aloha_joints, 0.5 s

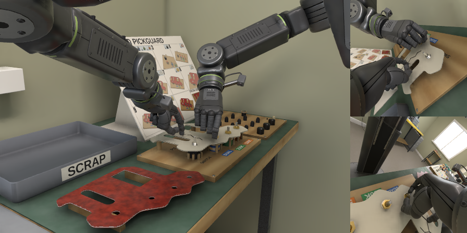R joints 79 21 -110 75 131 -64 -100, 439 -24 29, -4 4 -100, -73 68 6, 6, tips 15 26 90, 15 53 91, 6 36 58, -8 34 53, -18 33 47. L joints 73 44 -103 101 72 -27 -11, 494 79 33, 15 -2 -99, -32 95 -7, 0, tips 28 -66 80, 24 -95 101, 5 -33 54, -8 -32 50, -19 -32 46. Torso joints 794. Base. Camera -68 461 273, 78 -57 -26, -59 -81 1
[1.283, 0.764, -1.805, 1.767, 1.255, -0.469, -0.194, 0.00, 0.028, -0.066, 0.080, 0.024, -0.095, 0.101, 0.005, -0.033, 0.054, -0.008, -0.032, 0.050, -0.019, -0.032, 0.046, 1.386, 0.363, -1.925, 1.315, 2.290, -1.120, -1.751, 0.07, 0.015, 0.026, 0.090, 0.015, 0.053, 0.091, 0.006, 0.036, 0.058, -0.008, 0.034, 0.053, -0.018, 0.033, 0.047, 0.794, 0.000, 0.000, 0.000]

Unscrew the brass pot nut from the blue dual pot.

[1.282, 0.734, -1.823, 1.737, 1.228, -0.517, -0.177, 0.00, 0.027, -0.066, 0.080, 0.023, -0.062, 0.106, 0.005, -0.033, 0.054, -0.008, -0.032, 0.049, -0.018, -0.032, 0.046, 1.634, 0.499, -2.310, 1.757, 2.159, -0.202, -0.804, 0.05, 0.015, 0.028, 0.089, 0.015, 0.052, 0.092, 0.006, 0.037, 0.062, -0.008, 0.034, 0.056, -0.018, 0.033, 0.050, 0.793, 0.000, 0.000, 0.000]
